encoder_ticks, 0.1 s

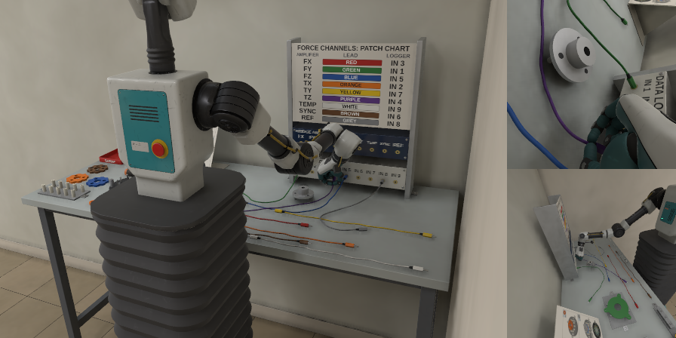R joints 45 9 49 37 -74 -104, 638 -252 33, 40 -17 -90, 9 99 -15, 0, tips 18 36 106, 19 52 109, 7 45 65, -10 42 58, -22 40 53. Torso joints 439. Base. Camera -923 -680 736, 84 41 -36, 42 -91 -5
2560,2149,2605,2469,1202,866,0,18,36,106,19,52,109,7,45,65,-10,42,58,-22,40,53,439,0,0,2048

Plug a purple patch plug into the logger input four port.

2521,2149,2686,2468,1192,883,0,18,41,104,20,47,105,7,45,65,-10,42,58,-21,41,53,439,0,0,2048
